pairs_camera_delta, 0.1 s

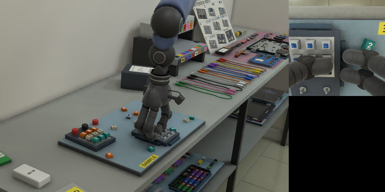R 30 122 1363, -8 92 38, -57 27 -78, 11, tips 0 -17 157, 15 17 160, -15 16 160. Base. Camera 654, 7 -93 -37

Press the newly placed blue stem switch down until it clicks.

position x=+2 y=+12 z=+8 rotation rx=-0.2 ry=+0.0 rz=+0.0 grip=+1 thumb thumb_x=+0 thumb_y=-1 thumb_z=+2 index index_x=+0 index_y=-1 index_z=+0 middle middle_x=+0 middle_y=+0 middle_z=+0 | base forward=+0 left=+0 turn_left=+0.0
